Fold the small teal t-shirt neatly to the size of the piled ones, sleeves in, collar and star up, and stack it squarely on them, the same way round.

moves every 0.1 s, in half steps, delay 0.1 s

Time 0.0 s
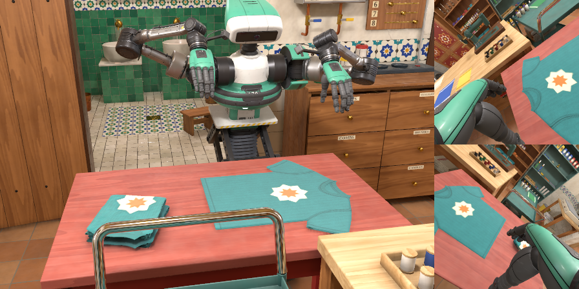C521 R494585601500600501523501403096t515488623i521606624m504606625r487607622l472604602e417554669 L595595590500600500477500597096t515512623i521394624m504394625r487393622l472396602e645583668

hold
R491502493500502500500
R477506478500508500500
R465512466500512500500
R456516459500514500500
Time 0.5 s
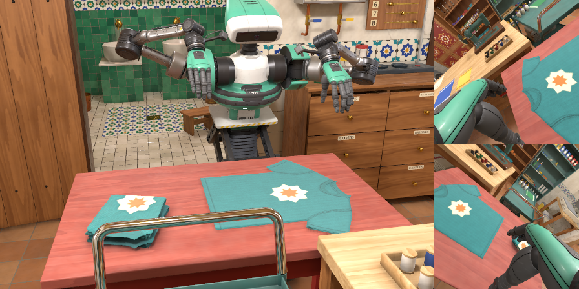C521 R490586597500600501518501402096t515488623i521606624m504606625r487607622l472604602e416556669 L596595590500600500477500597096t515512623i521394624m504394625r487393622l472396602e645583668

R449518452500516500500
R444518447500518500500
R440518442498520500500
R437520438498522500500
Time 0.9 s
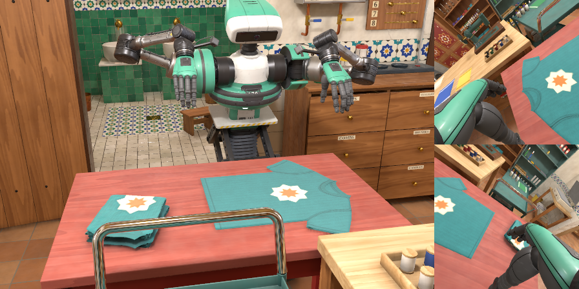C521 R480590588500600501508501400096t515488623i521606624m504606625r487607622l472604602e415559668 L595595590500600500477500597096t515512623i521394624m504394625r487393622l472396602e645583668

R435522435500522502500
R433524435500522502500
R433522435498522502500
R433522435498522500500
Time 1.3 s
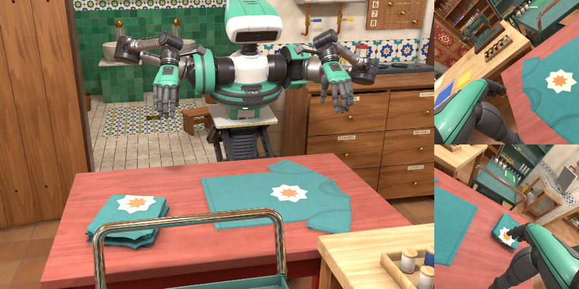C521 R466594575500600501492501400096t515488623i521606624m504606625r487607622l472604602e415560666 L595595590500600500477500597096t515512623i521394624m504394625r487393622l472396602e645583668

R435522437498522500500
R439520440498520500500
R444518445498518502500
R449516450500518502500
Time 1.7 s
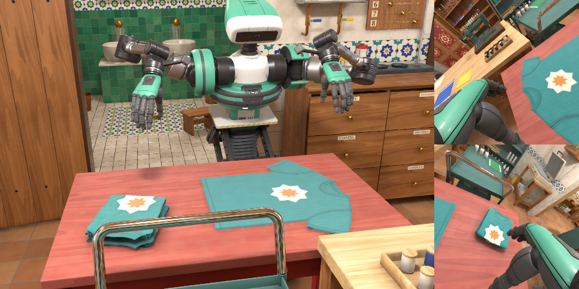C521 R451600561500600501476501403096t515488623i521606624m504606625r487607622l472604602e418558661 L595595590500600500477500597096t515512623i521394624m504394625r487393622l472396602e645583668

R456514457500516500500
R461512464498512500500
R473508476498508500500
hold
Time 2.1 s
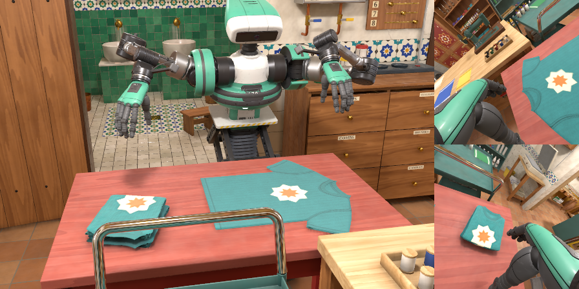C521 R443603553500600501467501406096t515488623i521606624m504606625r487607622l472604602e421556657 L595595590500600500477500597096t515512623i521394624m504394625r487393622l472396602e645583668

R498498498 L500498502
hold
Lm500501500r500501500
R510500504500498500500t500503501i500499500m500499500r500498500l500499501 L498504498t500497501i500501500r500502500l500501501
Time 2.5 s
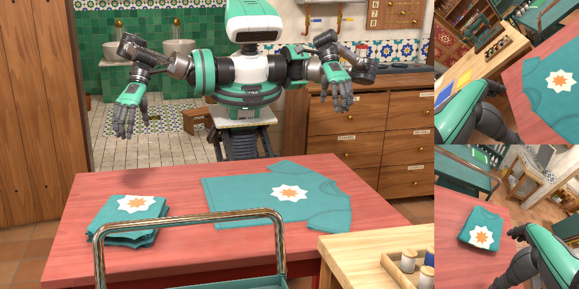C521 R443602553500600500467500406096t515488623i521606624m504606625r487607622l472604602e421556657 L595595590500600500477500597096t515512623i521394624m504394625r487393622l472396602e645583668

R525502506500494500500t500508502i500496501m500498500r500496500l500497502 L495512493t500491503i500505502m500503501r500505500l500503502
R539504510500488500500t500501500i500497501m500499500 L491522491500502500500t500496501i500504501m500504500
R547506511500486500500t500509502i500492502m500495500r500495500l500496502 L489526490t500491502i500508502m500504500r500506500l500505502
R550508514500484500500t500501500i500496500m500497500r500498500l500499501 L488528488500502500500t500500499i500503500m500501500r500502500l500501501
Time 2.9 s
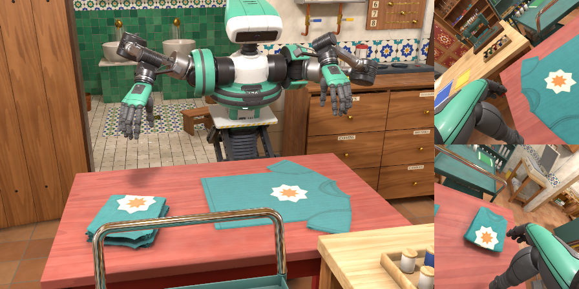C521 R449603554500600500473500404094t515493624i521601626m504604625r488602622l472601604e421556657 L594598588500600500478500598091t515505625i521400626m504398625r488399622l472400604e645585667

R552512514500484500500t500502500m500495500r500497500l500498501 L488530488500502500500t500499500r500503500l500502501
R556516515500484500500t500502499i500499499m500495500r500496500l500498501 L488534486500502500500t500494501i500502500m500502500r500504500l500503502
R558520515500482500500i500498500m500495500r500496500l500497501 L488538486500502500500t500499500i500501500r500503500l500498499
R560522515500482500500t500504500i500495500m500495500r500495500l500497501 L488540486t500498500i500504500m500507500r500505500l500501501
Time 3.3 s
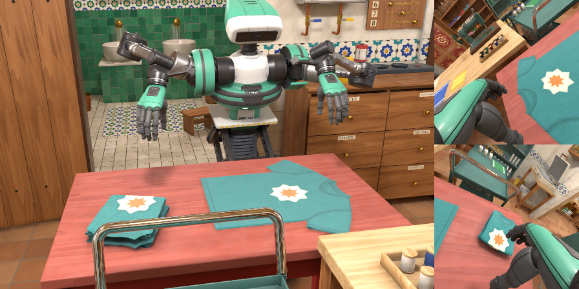C521 R460606557500600500483500401086t515497624i521597625m504598625r488598622l472597606e422555656 L592604586500600500480500598085t515501626i521403626m504399626r488403622l472402606e644587666

R560524515500482500500t500504500i500497500m500499500r500494500l500496502 L488542488500502500500t500500499m500505500r500505500l501504502
R558528515500482500500t500513501i500493501m500497500r500494500 L488542488498502500500t500493499i500504500m500509500r500505500l501509504
R558532515500482500500t500502500i500497500m500497500r500498500 L489546490498502500500t500498500i500504500m500505500r500505500l500508503
R556536515500484498500t500503500i500496500m500495500r500496500l500498501 L491546491500502500500t500497500m500505500r500505500l500504502
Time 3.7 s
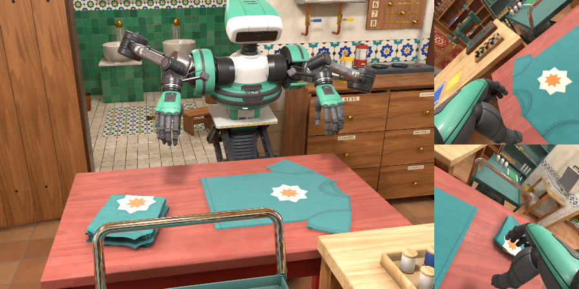C521 R473613560499600500498500400071t515506625i521590626m504594625r488591622l472592608e424554653 L589614583500600500481500598074t515497625i521408626m504408626r488409622l473409608e643592664

R554538515500486498500t500500499i500497499m500495500l500497501 L493548493500502500500t500497500i500503500m500505500r500505500l500504501e502514502
R551540512500486500500t500503500i500496500m500495500r500495500l500496501 L497546495t500497500i500503500m500505500r500504500l500504500
R547540511498488500500t500503500i500496500m500495500l500497500 L500548498t500497500i500503500m500505500r500503500l500503500
R543538511498490500500t500504500i500497500m500495500r500497500l500498500 L500546500t500497500i500503500m500505500r500503500l499499499
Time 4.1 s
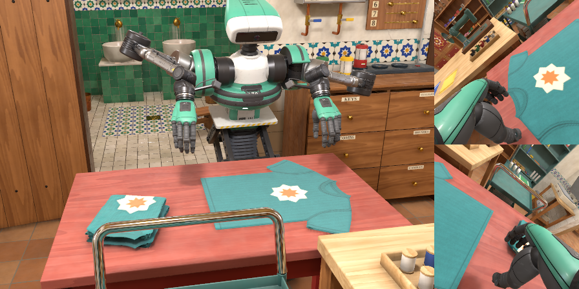C521 R484621563500600500508500400065t515507625i521586625m504588625r488586622l473585610e427553650 L588625582500600500482500598067t515494625i521412626m504414626r488415622l473417611e643595665

R539540510500490498500t500505500i500497500m500499500r500496500l500500499 L500546502i500503500
R535542509500492498500t500514499i500493500m500497500r500497500l499501499 L498544500t500497500i500503500m500503500r500502500l499497498
R531546507500494500500t500501500i500499500m500499500r500497500l499503498 L500542500t500497500i500504500m500502500r500502500l499497498
R527548506500494500500t500507500i500495500m500495500l499502498 L500540500t500497500l499492498
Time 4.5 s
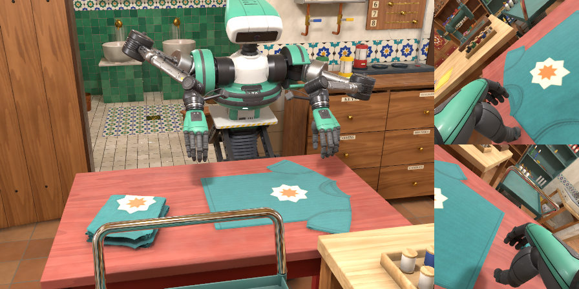C521 R492630564500600500513500401051t515517624i521580625m504584625r488583622l473582611e430553645 L588634582500600500482500598059t515491625i521416626m504418626r488417622l473417611e643599666

R525548506500494500500t500496500i500501500l499502498 L500540502t500496500i500504500m500501500r500502500
R522546503l499502499 L500536500t500498500i500501500m500502500
R518546503500496500500t500497500i500501500r500499500l500500499 L500532500t500488498i500506499m500504499l500498499
R514542502 L502528500t500498500i500502500m500501500l500505500
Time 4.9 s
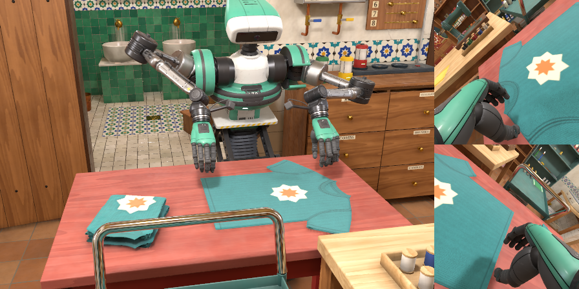C521 R496640565500600500517500401052t515513624i521581625m504581625r488582622l472584610e434554640 L588642582500600500482500598051t516486625i521420626m504421625r488419622l472410609e643603667

R512536502 L500524500t499501500i501500500m500499500e501502504
R508524501 L500518500i500498500
R504510501 Ll500503500
L500502502t500501500l500502500
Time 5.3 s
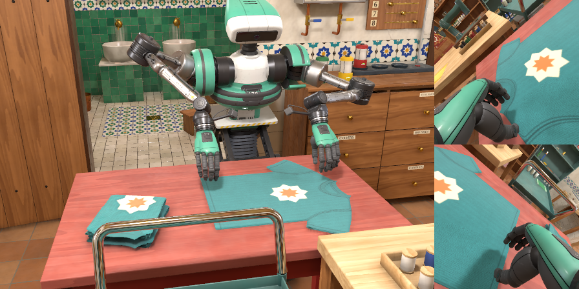C521 R498645565500600500518500402052t515514624i521581625m504581625r488581622l473583609e436555638 L588645582500600500482500598052t515486625i521420625m504420625r488419622l472415609e643603668

hold
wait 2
R500504502 L500504500
R500508502 L498508500
R500514500 L498514500
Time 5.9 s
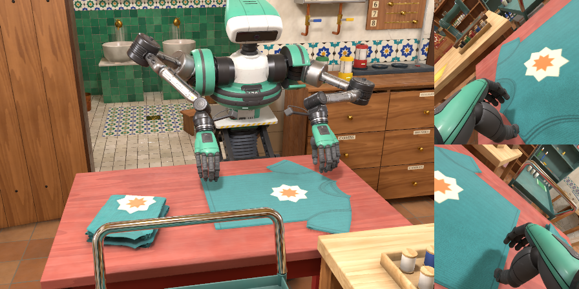C521 R498646566500600500518500402052t515514624i521581625m504581625r488581622l473583609e436556637 L588646582500600500482500598052t515487625i521420625m504420625r488419622l472417609e643604668

R500516500 L498514500
R500518500 L498518500
R500518500 L496518499
R500518500 L496518501
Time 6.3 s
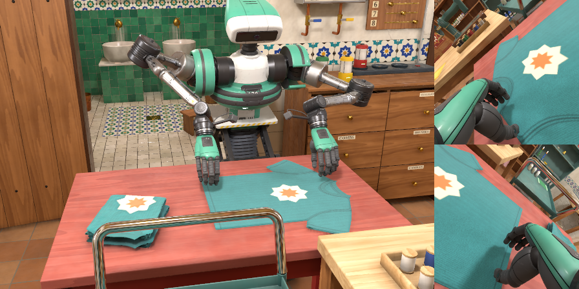C521 R498650566500600500518500402052t515514624i521581625m504581625r488581622l473583609e437557636 L587650582500600500482500598052t515487625i521420625m504420625r488419622l472417609e643605668

R500516500 L496516499
R500514500 L498514500
R500510500 L498510500
hold
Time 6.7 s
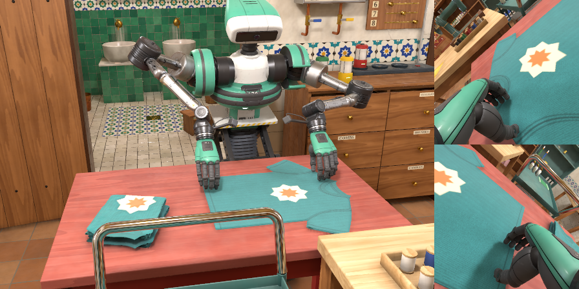C521 R498653565500600500518500402052t515514624i521581625m504581625r488581622l473583609e437559635 L587653582500600500482500598052t515487625i521420625m504420625r488419622l472417609e642606668

hold
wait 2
R500504500 L500504500
R500506500 L500506500
hold
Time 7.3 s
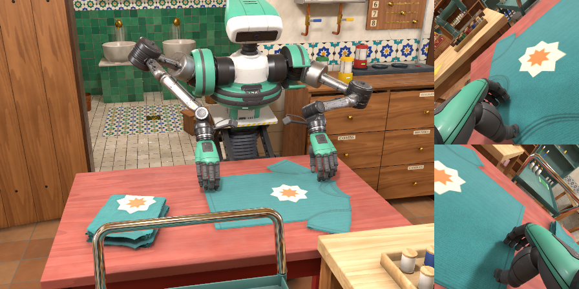C521 R498654565500600500518500402052t515514624i521581625m504581625r488581622l473583609e437559634 L587654582500600500482500598052t515487625i521420625m504420625r488419622l472417609e642607668

R500502502
R500500502
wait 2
R500502500 L500502500
R500506500 L500506500
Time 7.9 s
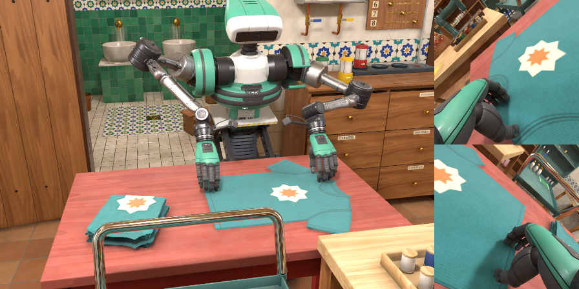C521 R498654566500600500518500402052t515514624i521581625m504581625r488581622l473583609e437559634 L586654582500600500482500598052t515487625i521420625m504420625r488419622l472417609e642607668

hold
L500502502
hold
hold
R500502500t500502500i500498500m500498500r500498500l500498500 Lt500498500i500502500m500502500r500502500l500502500
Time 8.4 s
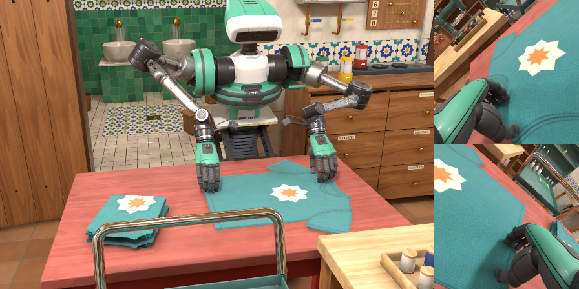C521 R498655566500600500518500402052t515514624i521581625m504581625r488581622l473583609e437560634 L586655582500600500482500598052t515487625i521420625m504420625r488419622l472417609e642607668

Rt500508500i500496500r500494500l500495500 Lt501492499i500504500r500506500l500506500
Rt501519497i500490499m500495499l500495500 Lt501481497i500510499m500505499
Rt502530493i500485497m500492498r500495500l500496500 L500504500t502471493i500516497m500508498r500505500l500505500
Rt502524494i500486498m500491499r500495500l500495500 Li500514498m500509499r500505500l500505500
Rt500508498i500493499r500493500l500493500 Lt501492499i500507500r500506500l500506500
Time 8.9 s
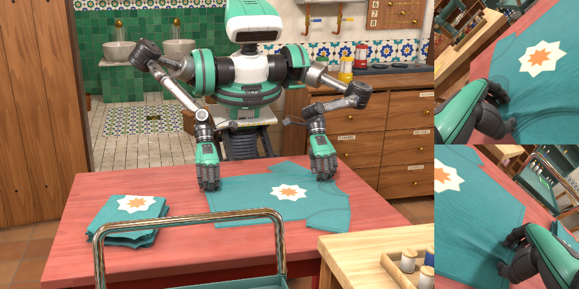C521 R498655565500600500518500402027t516531622i521571624m504575624r488575622l473577609e437560634 L586655582500600500482500598027t516469622i521429624m504425624r488425622l472423609e642607668

R500500500t499497502m500496501r500494500l500493500 Lt500503502m500503501r500506500l500506500
Rt499491503i500502501m500500501r500498500l500498500 Lt499509504i500498501m500500501r500502500l500502500
Rt499485504i500507502m500503501r500503500l500504500 Lt499515504i500494501m500497501r500497500l500497500
Rt499482503i500510502m500505501r500506500l500507500 Lt499517503i500491501m500495501r500494500l500494500
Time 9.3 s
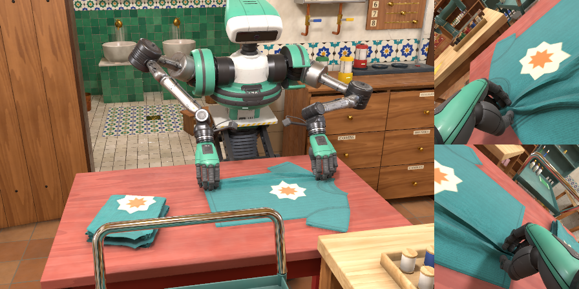C521 R498655565500600500518500402015t516537621i521565624m504569624r488569622l473570609e437560634 L586655582500600500482500598015t516463621i521435624m504431624r488432622l472430609e642607668

Ri500509501m500505501 Lt499514502i500491501m500494501r500494500l500494500
Rt499490501i500507500m500504500r500503500 Lt499510501i500492501
Rt500493501i500505500m500503500 Lt499507501i500494501m499496501
Lt500505500
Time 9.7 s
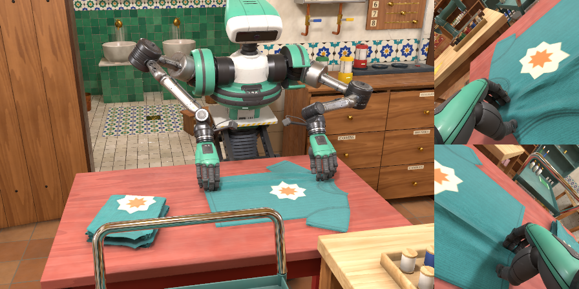C521 R498655566500600500518500402040t515520624i521575625m504574625r488575622l473577609e437560634 L586655582500600500482500598040t515480624i521426625m504426625r488425622l472423609e642607668

Rt500500501i500499500m500499500r500498500l500498500 Lt501500500i501500500m500501500r500502500l500502500
Rt500507499m500499500r500496500l500496500 Lt501493499i500503500r500506500l500506500
Rt501516497i500493499m500497499 Lt501485498i500506499m500503499
Rt502525494i500489498m500495499l500497500 Lt501479496i500510498m500505499
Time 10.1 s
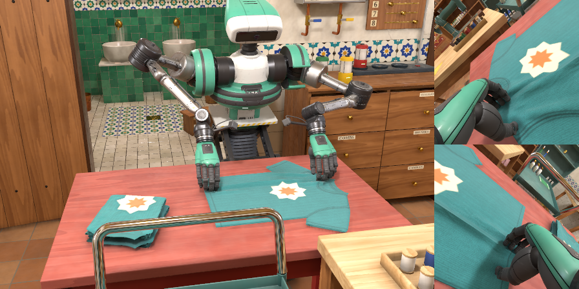C521 R498655566500600500518500402041t515519625i521575625m504575625r488573622l472575609e437560634 L586655582500600500482501598041t515481624i521425626m504425625r488427622l472425609e642607668

Rt502525493i500487498m500493499r500498500l500498500 Lt502478494i500512498m500506499r500502500l500502500
Rt502516495i500490498m500493499r500497500l500497500 Lt501486496i500509498m500505499r500503500l500503500
Rt500503500i500495500m500495500r500495500l500495500 Lt500497500i500504500m500504500r500504500l500504500
Rt499495503i500499501r500494500l500494500 Lt499504502r500505500l500505500
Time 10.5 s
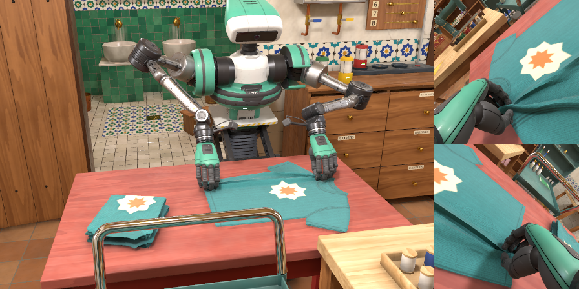C521 R498655565500600500518500402005t517545618i521563623m504568624r488569622l472572609e437560634 L586655582500600500482500598008t517457619i521437624m504432624r488431622l472430609e642607668

Rt499493503i500501501m500499501r500495500l500495500 Lt499507503i500499501
Rt499494502 Lm500501501r500504500l500503500
Rt499492503i500502501r500501500l500501500 Lt499505502m500500501l501502500
Rt499489503i500504501m500501501r500503500l500503500 Lt499505502i500498501
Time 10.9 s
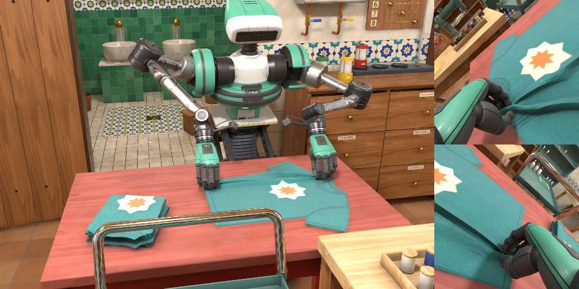C521 R498655565500600500518500402010t516539621i521563624m504565624r488563622l472565609e437560634 L586655582500600500482500598013t516463622i521437624m504434624r488437622l472435609e642607668

Rt499489502r500504500l500504500 Ll500502500
Rt500491502i500504501m500501501 Lt500503501r500501500
Rt500493501m500501501
Rt500495501 Ll500501500
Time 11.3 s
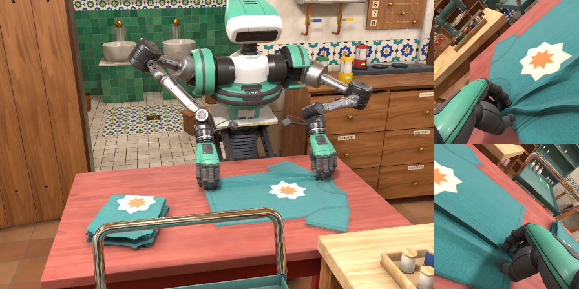C521 R498655565500600500518500402023t515528624i521566625m504566625r488567622l472569609e437560634 L586655582500600500482500598017t515466624i521436625m504434625r488439622l472437609e642607668

Ri500502500m499502500 Lt500502500
Rt500497500
Lt500502501
Lt500502501
Rt500502500i500498500m500498500r500498500l500498500
Rt501510498i500496499m501498499r500495500l500495500 Lr500499500l500499500
